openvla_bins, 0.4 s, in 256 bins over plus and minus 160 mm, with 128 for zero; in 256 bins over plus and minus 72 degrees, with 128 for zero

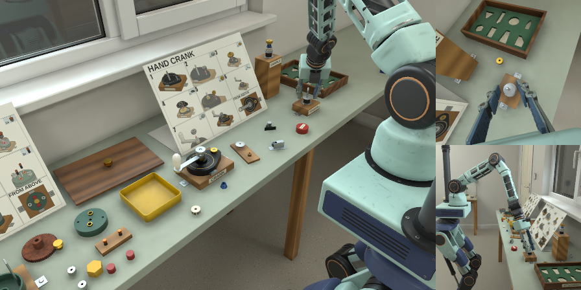R 330 -191 1293, 8 44 90, 99 4 -11, 44. Camera 1418, -3 -81 -58

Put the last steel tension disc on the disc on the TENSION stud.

125 107 110 128 127 127 82
